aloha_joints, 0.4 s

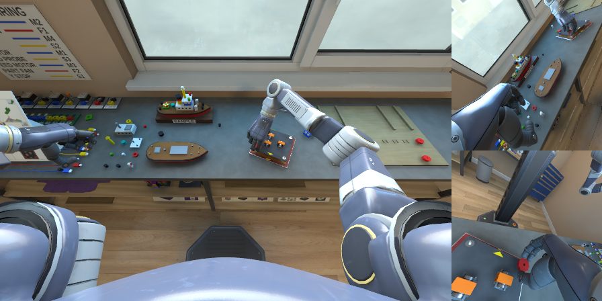R joints 21 67 -75 45 95 -104 -122, 501 -145 54, 0 0 -100, -83 56 0, 26, tips 15 26 124, 24 67 125, 6 68 125, -10 41 66, -21 39 59. L joints 102 64 -59 106 92 -94 -31, 344 421 232, 0 -1 -100, -88 48 0, 21, tips 17 -22 107, 17 -72 108, 6 -43 74, -10 -40 66, -21 -39 60. Torso joints 565. Base. Head 0 57. Camera 103 2 632, 54 0 -84, 0 -100 0
[1.785, 1.114, -1.029, 1.855, 1.599, -1.637, -0.541, 0.21, 0.017, -0.022, 0.107, 0.017, -0.072, 0.108, 0.006, -0.043, 0.074, -0.010, -0.040, 0.066, -0.021, -0.039, 0.060, 0.366, 1.177, -1.309, 0.780, 1.652, -1.822, -2.121, 0.27, 0.015, 0.026, 0.124, 0.024, 0.067, 0.125, 0.006, 0.068, 0.125, -0.010, 0.041, 0.066, -0.021, 0.039, 0.059, 0.565, 0.000, 0.000, 0.000, 0.000, 1.000]

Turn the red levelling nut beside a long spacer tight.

[1.786, 1.116, -1.026, 1.856, 1.601, -1.638, -0.540, 0.22, 0.017, -0.022, 0.107, 0.017, -0.072, 0.108, 0.006, -0.043, 0.075, -0.010, -0.041, 0.067, -0.021, -0.038, 0.059, 0.589, 1.072, -1.275, 1.046, 1.635, -1.583, -1.624, 0.09, 0.016, 0.036, 0.122, 0.023, 0.065, 0.125, 0.006, 0.065, 0.124, -0.010, 0.041, 0.063, -0.020, 0.039, 0.056, 0.564, 0.000, 0.000, 0.000, 0.000, 1.000]
